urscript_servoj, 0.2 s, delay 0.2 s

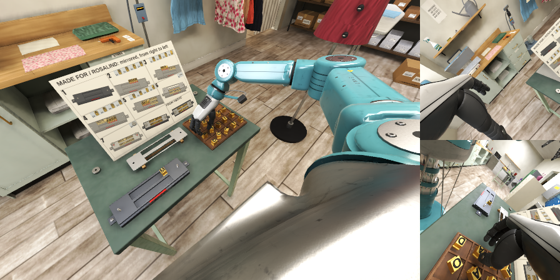R joints 74 62 -82 90 115 -61 -69, 463 -285 55, 0 0 -100, 9 100 0, 26, tips 15 27 124, 24 67 126, 6 67 125. L joints 104 56 -51 94 75 -105 30, 504 353 420, 0 0 -100, -100 0 0, 96, tips 15 12 123, 21 -106 124, 4 -106 125. Torso joints 330. Base. Head -38 52. Camera 119 -46 519, 49 -38 -79, -61 -79 0
servoj([1.2959, 1.0794, -1.4329, 1.5666, 1.9990, -1.0661, -1.2104]) # right
rq_move(187) # right
set_thumb([0.015, 0.027, 0.124]) # right
set_index([0.024, 0.067, 0.126]) # right
set_middle([0.006, 0.067, 0.125]) # right
servoj([1.8184, 0.9836, -0.8847, 1.6381, 1.3071, -1.8331, 0.5251]) # left
rq_move(0) # left
set_thumb([0.015, 0.012, 0.123]) # left
set_index([0.021, -0.106, 0.124]) # left
set_middle([0.004, -0.106, 0.125]) # left
set_torso([0.330])
set_base([0.000, 0.000, 0.0000])
set_head([-0.6602, 0.9061])

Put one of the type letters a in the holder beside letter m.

servoj([1.2530, 1.0592, -1.4343, 1.5306, 1.9951, -1.0383, -1.2484]) # right
rq_move(209) # right
set_thumb([0.015, 0.032, 0.124]) # right
set_index([0.024, 0.062, 0.126]) # right
set_middle([0.006, 0.063, 0.125]) # right
set_base([0.000, 0.000, -0.0001])
set_head([-0.6581, 0.9054])
